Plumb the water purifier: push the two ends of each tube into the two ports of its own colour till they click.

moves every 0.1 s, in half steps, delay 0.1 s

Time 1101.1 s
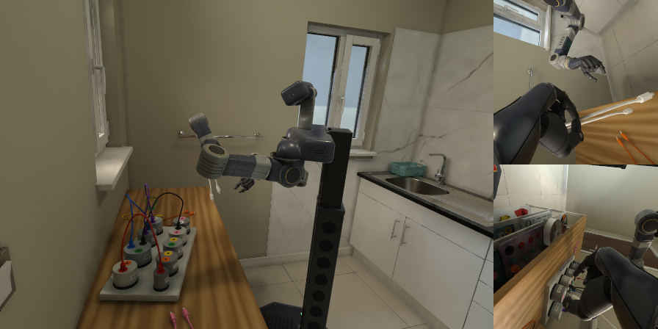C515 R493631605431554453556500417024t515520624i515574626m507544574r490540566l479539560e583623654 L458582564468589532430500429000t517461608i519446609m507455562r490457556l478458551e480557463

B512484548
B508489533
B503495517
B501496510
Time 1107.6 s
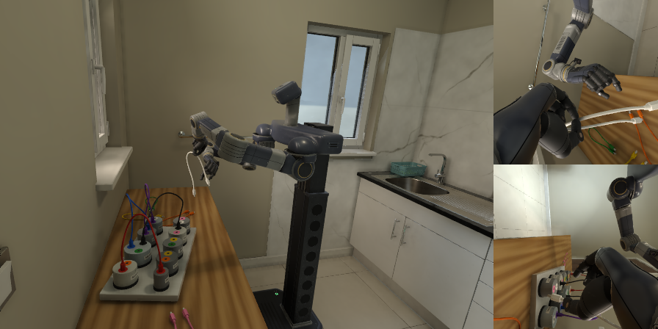C515 R451617604464565433576479438024t515520624i515574626m507544574r490540566l479539560e512611681 L441582586457589515467500405000t517461608i519446609m507455562r490457556l478458551e492550491

hold
hold
hold
hold
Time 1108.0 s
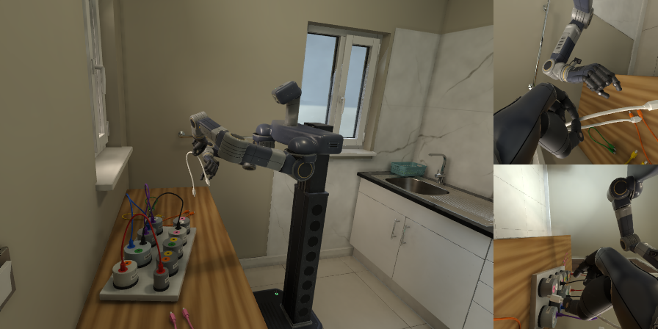C515 R451617604464565433576479438024t515520624i515574626m507544574r490540566l479539560e512611681 L441582586457589515467500405000t517461608i519446609m507455562r490457556l478458551e492550491

hold
hold
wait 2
R489506482498500503500
R476514465498500508500
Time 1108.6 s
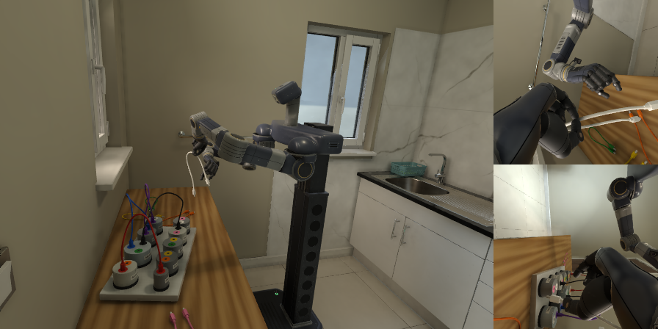C515 R451617603464565433576479438024t515520624i515574626m507544574r490540566l479539560e512611681 L441582586457589515467500405000t517461608i519446609m507455562r490457556l478458551e492550491

R469518457496502511500e472510484
R468520456496502511500
R472518461497502510500
R476514465499502506500
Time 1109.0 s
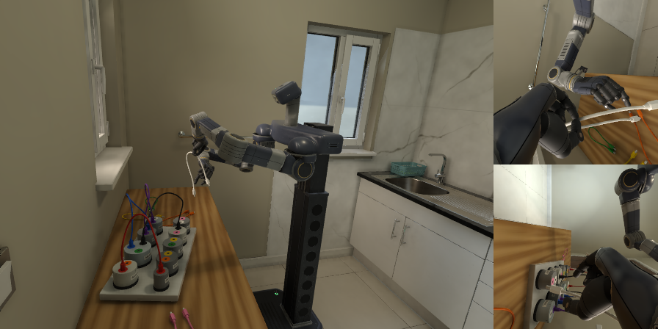C515 R443622594459561432577483438024t515520624i515574626m507544574r490540566l479539560e507614678 L441582586457589515467500405000t517461608i519446609m507455562r490457556l478458551e492550491

R481510468
R484508472
R491504483
hold
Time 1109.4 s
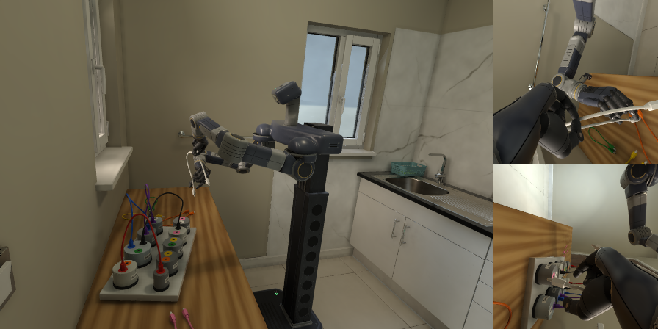C515 R438624588457560432577484438024t515520624i515574626m507544574r490540566l479539560e501615675 L441582586457589515467500405000t517461608i519446609m507455562r490457556l478458551e492550491

R504498498
hold
Rt500504500i499495500
R503500499t500505500
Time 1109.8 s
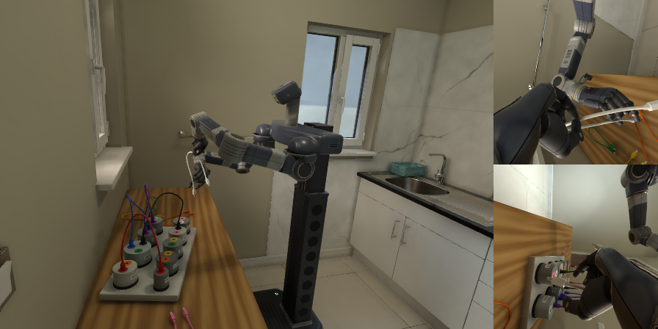C515 R438624588457560432577484438024t515520624i515574626m507544574r490540566l479539560e501615674 L441582586457589515467500405000t517461608i519446609m507455562r490457556l478458551e492550491

Rt500505500i500494500
R503500499t500504500i500494500
Rt500504500i500494500
Ri500494500
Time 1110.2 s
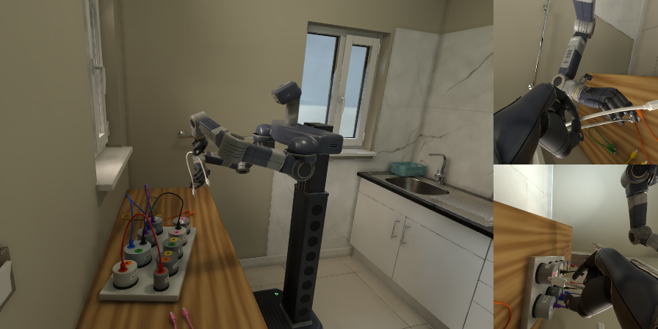C515 R438624588457560432577484438015t515525624i515567626m507544574r490540566l479539560e501615674 L441582586457589515467500405000t517461608i519446609m507455562r490457556l478458551e492550491

Rt500504500i501494500
Rt500504500i501494500
Rt500504500i501494500
Rt500504500i501494500
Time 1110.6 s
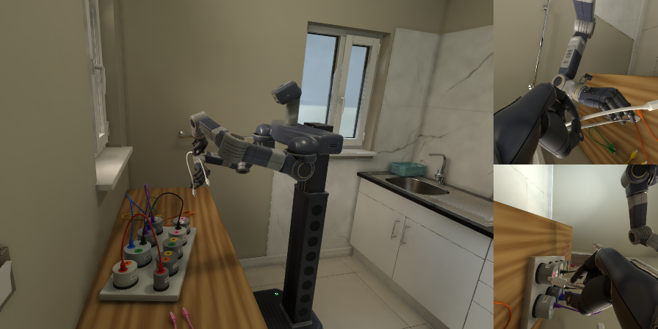C515 R438624588457560432577484438007t515530624i516560626m507544574r490540566l479539560e501615674 L441582586457589515467500405000t517461608i519446609m507455562r490457556l478458551e492550491

Rt500504500i501494500
Rt500504500i501494499
Rt500504500i500495499
Rt500504500i501494499
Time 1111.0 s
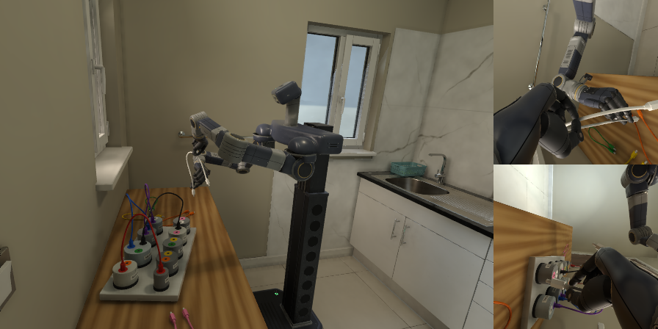C515 R438624588457560432577484438000t515534624i517553626m507544574r490540566l479539560e501615674 L441582586457589515467500405000t517461608i519446609m507455562r490457556l478458551e492550491

Rt500505500
Rt500506500
hold
Rt500510497i501491497m500500499r500500499l500500499
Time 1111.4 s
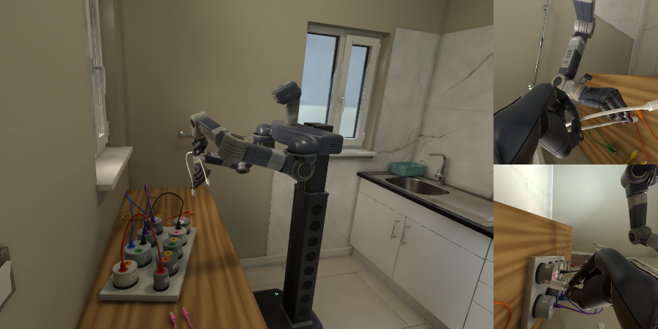C515 R438624588457560432577484438000t515535625i517552626m507544574r490540566l479539560e501615674 L441582586457589515467500405000t517461608i519446609m507455562r490457556l478458551e492550491

Rt500511496i501489496m500500497r500500497l500500498
Rl501500497
Rm500500497r500500497
R500500496m500500497r500500497l501501497 L503500495
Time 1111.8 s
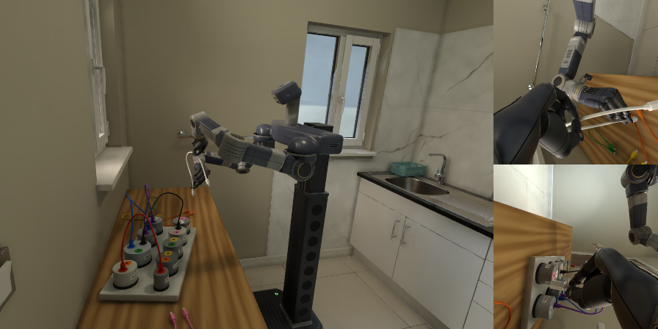C515 R438624588457560432577484438000t515536625i517552626m507544571r491540564l479539557e501615674 L441582586457589515467500405000t517461608i519446609m507455562r490457556l478458551e492550491

R488500477499502502500m500500497e480494495 L500510479500496507500
R473502455m500500497r499501497e462492485 L495522460502494513500
R460504438501504503500l500501499e446492474 L491534439505492519500
R452504426500504504500e442494464 L490542425505490524500
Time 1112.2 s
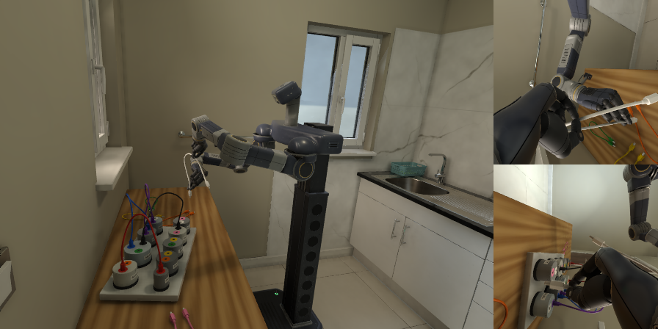C515 R432625580456559433576485437000t515536625i517552626m507544568r490541560l479540555e494614671 L439587578449585514471499404000t517461608i519446609m507455562r490457556l478458551e496552482

R452504424498506503500e441494459 L490546421506490526500
R452502426497506505500e444492456 L488546424506490526500t503484489i503515489
R451502428499506506500 L488546424504490525500t503485490i503514490
R451504425500506504500m500500501r500500501 L488546424504490525500
